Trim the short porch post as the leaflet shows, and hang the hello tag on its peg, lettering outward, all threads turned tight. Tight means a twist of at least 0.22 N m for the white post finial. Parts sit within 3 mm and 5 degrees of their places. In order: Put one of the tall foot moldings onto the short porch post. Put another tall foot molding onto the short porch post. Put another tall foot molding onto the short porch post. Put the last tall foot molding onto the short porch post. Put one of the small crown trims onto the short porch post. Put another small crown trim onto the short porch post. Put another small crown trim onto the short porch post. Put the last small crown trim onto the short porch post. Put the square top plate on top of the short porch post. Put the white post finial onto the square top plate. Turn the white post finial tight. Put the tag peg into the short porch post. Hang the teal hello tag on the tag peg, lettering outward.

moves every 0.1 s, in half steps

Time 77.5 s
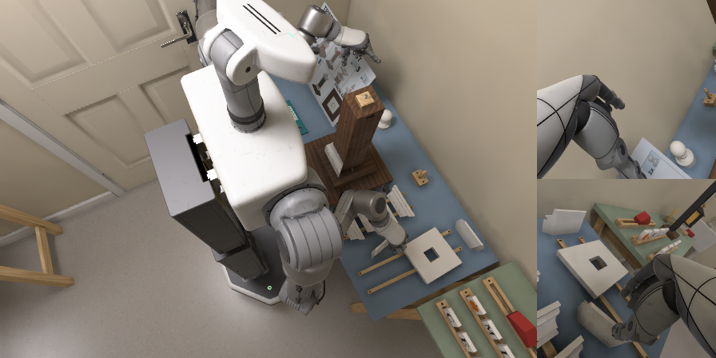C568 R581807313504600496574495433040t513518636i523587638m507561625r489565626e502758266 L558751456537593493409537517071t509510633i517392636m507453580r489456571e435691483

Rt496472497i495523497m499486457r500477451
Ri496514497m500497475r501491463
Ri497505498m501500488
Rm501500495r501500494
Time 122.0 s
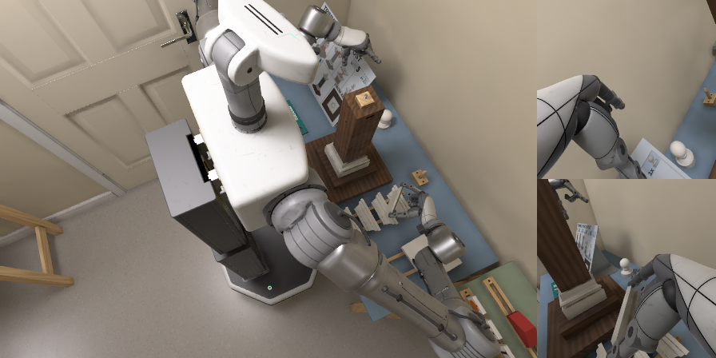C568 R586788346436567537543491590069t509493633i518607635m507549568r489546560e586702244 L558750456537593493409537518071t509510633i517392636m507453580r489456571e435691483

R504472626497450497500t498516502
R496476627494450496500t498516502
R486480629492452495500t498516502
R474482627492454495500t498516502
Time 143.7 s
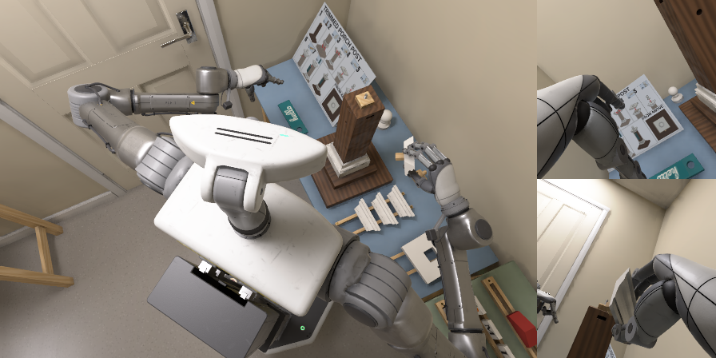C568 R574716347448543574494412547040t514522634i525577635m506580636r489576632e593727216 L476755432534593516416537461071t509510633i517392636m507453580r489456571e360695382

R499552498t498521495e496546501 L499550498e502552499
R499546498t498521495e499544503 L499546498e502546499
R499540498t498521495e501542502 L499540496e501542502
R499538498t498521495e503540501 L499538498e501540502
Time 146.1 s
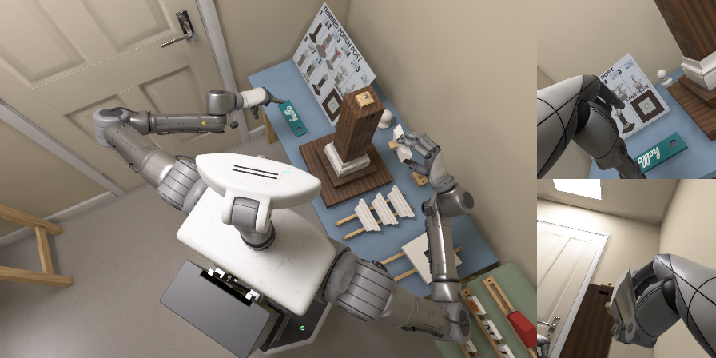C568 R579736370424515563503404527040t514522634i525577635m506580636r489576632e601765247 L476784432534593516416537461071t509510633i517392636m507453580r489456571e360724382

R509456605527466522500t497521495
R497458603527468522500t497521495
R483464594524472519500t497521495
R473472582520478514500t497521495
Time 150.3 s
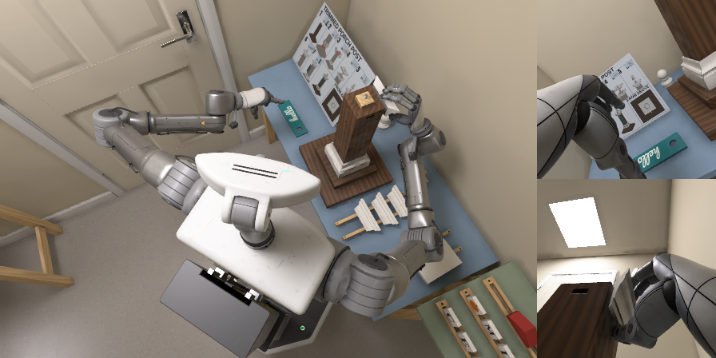C568 R566726400409487540516401505040t514522634i526577635m507579635r489576632e592766299 L476784432534593516416537461071t509510633i517392636m507453580r489456571e360724382

Rt500499500i500501500m500501500r500501500
hold
Rt500499500i500501500m500501500r500501500
Ri500501500m500501500r500502500
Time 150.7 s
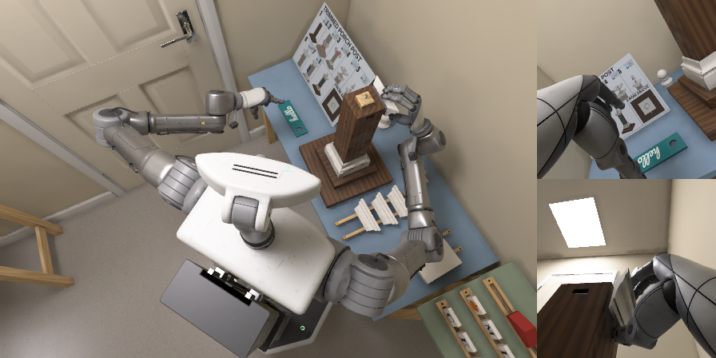C568 R566726400409487540516401505044t514520634i526579635m507581636r489576632e592766299 L476784432534593516416537461071t509510633i517392636m507453580r489456571e360724382

Rt500497500i500503500m500503500r500504500
Rt499494500i500506500m500505500r500508500
Rt499494500m500504500r500508500
Rt499495500i499504500m500502500
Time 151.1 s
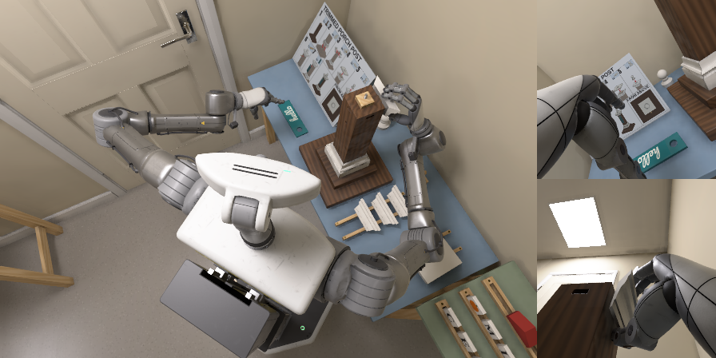C568 R566726400409487540516401505053t513516634i526584635m507586636r489584632e593766299 L476784432534593516416537461071t509510633i517392636m507453580r489456571e360724382

R499498498
R504498500r499501500
R511496502
R516492503t500501500
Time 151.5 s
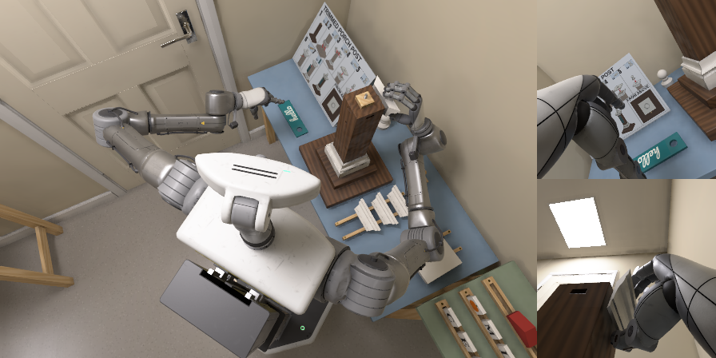C568 R567725400409487540516401505057t512513634i525586635m507586636r489586632e593765300 L476784432534593516416537461071t509510633i517392636m507453580r489456571e360724382

R518488504t500503500
R513480501
R506472500
R500472496
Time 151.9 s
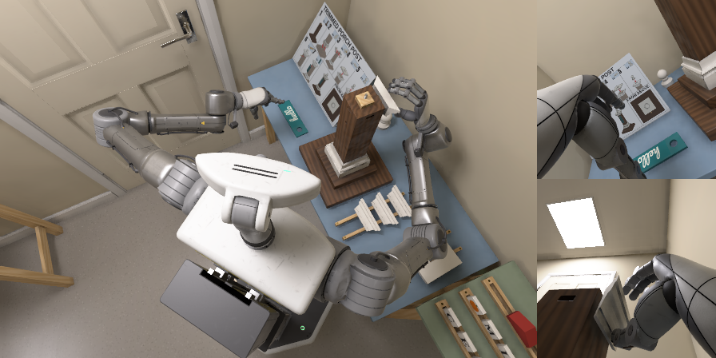C568 R569722401409487540516401505054t513516634i525586635m507586636r488587632e595763301 L476784432534593516416537461071t509510633i517392636m507453580r489456571e360724382

R498478494
R493488494
R489492493
R489496493
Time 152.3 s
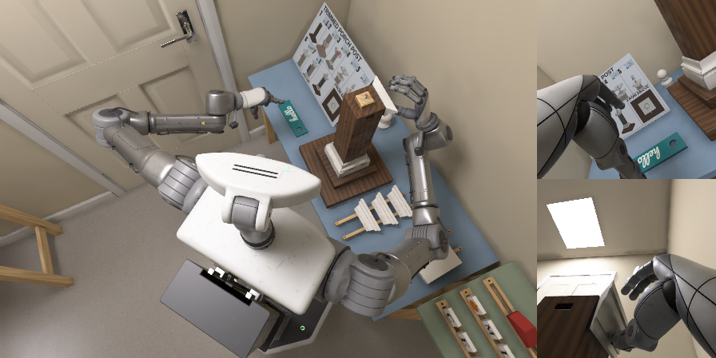C568 R568719401409487540516401505056t512513634i525586635m507586636r488587632e595763300 L476784432534593516416537461071t509510633i517392636m507453580r489456571e360724382

R491498493t501504500
Rt501505500
Rt501506500
hold
R499496496t501507500
hold
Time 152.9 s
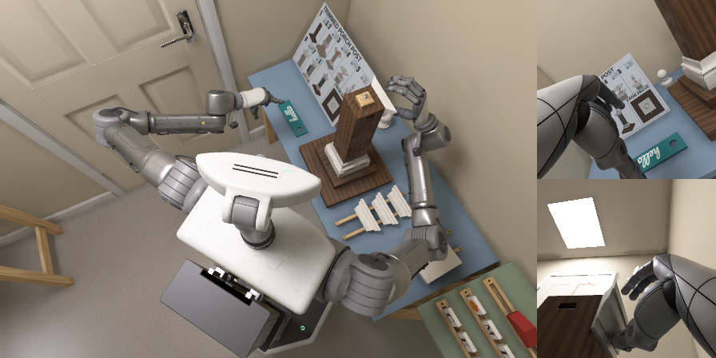C568 R567719401409487540516401505057t512513634i525586635m507586636r488587632e595764300 L476784432534593516416537461071t509510633i517392636m507453580r489456571e360724382

R503496497t501508500
R509496497
R517498489t502509499
R523500481
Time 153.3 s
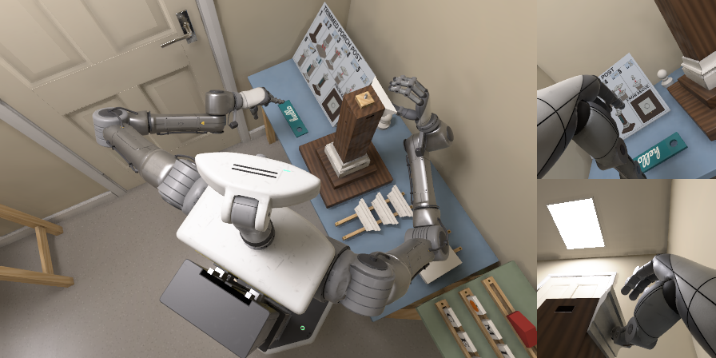C568 R569719400409487540516401505051t513518634i525586635m507586636r488587632e595763300 L476784432534593516416537461071t509510633i517392636m507453580r489456571e360724382

R526502471t500500499
R526504465t499496500
R520502467t499495501
R516502473
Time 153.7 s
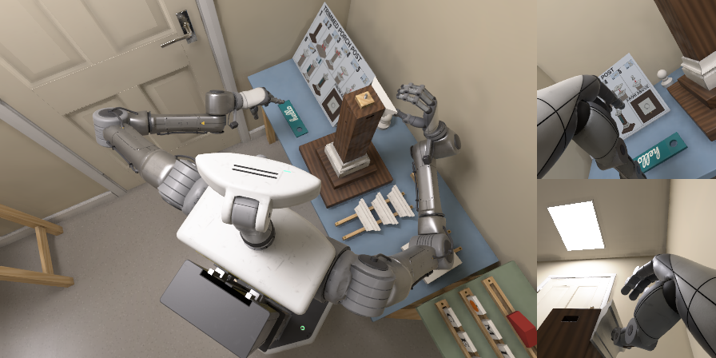C568 R574720393409487540516401505053t513517634i525586635m507586636r488587632e598764294 L476784432534593516416537461071t509510633i517392636m507453580r489456571e360724382

R509500484
hold
hold
hold
R499498496 Li501495499m499500505r500501501
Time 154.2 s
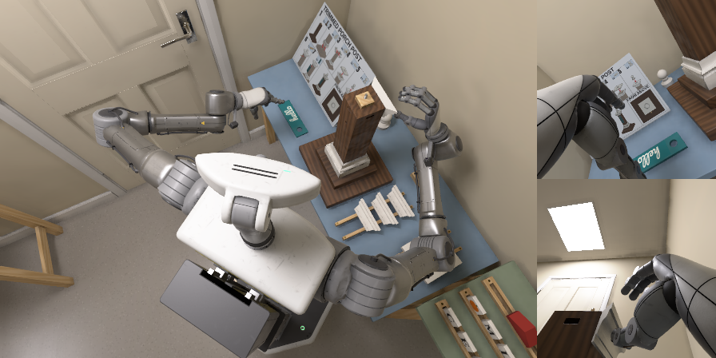C568 R575720392409487540516401505054t513516634i525586635m507586636r488587632e598764293 L476784432534593516416537461071t509510633i517392636m507453580r489456571e360724382

Li504495499m499497522r500502514
Li506496499m498474545r499492540
Li506499500m500450546r497452556
Li504500500m501441529r499433542
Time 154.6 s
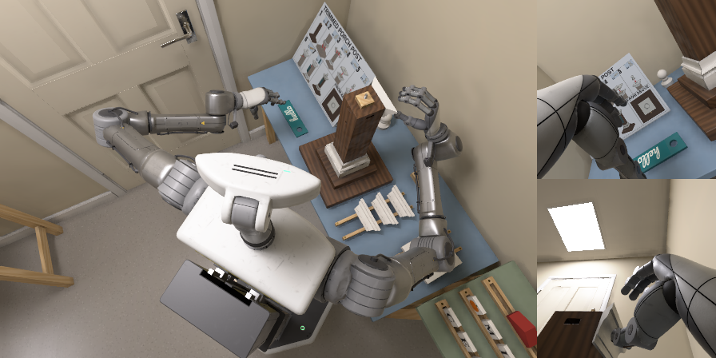C568 R575720392409487540516401505054t513516634i525586635m507586636r488587632e598764292 L476784432534593516416537461085t509510633i523390635m505428626r488445615e360724382

Lm502466510r501444517
Lm501481501
Lr501490498
Lm500495499r500496499
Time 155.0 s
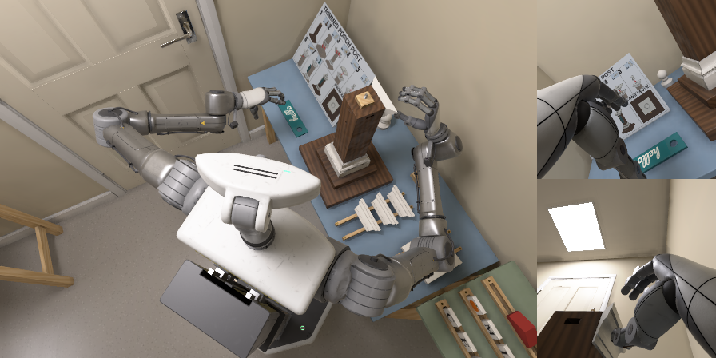C568 R575720392409487540516401505054t513516634i525586635m507586636r488587632e598764292 L476784432534593516416537461104t509510633i524391636m507389636r489389632e360724382

Le504486511
Le507474519
Le508472521
Le507474519
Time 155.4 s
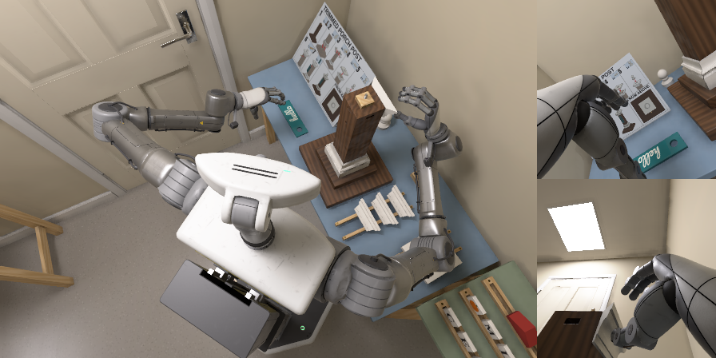C568 R574720392409487540516401505054t513516634i525586635m507586636r488587632e598764292 L476784432534593516416537461104t509510633i524391636m507387635r489387631e361720384

Le509474520
Le509476518
R501500497498500501500 L500498496t500497501i501497499m500501500r500501500e510484516
R514506497494504496500 L505510483501502502500t501494501i501500499m500505500r500505500e509492514
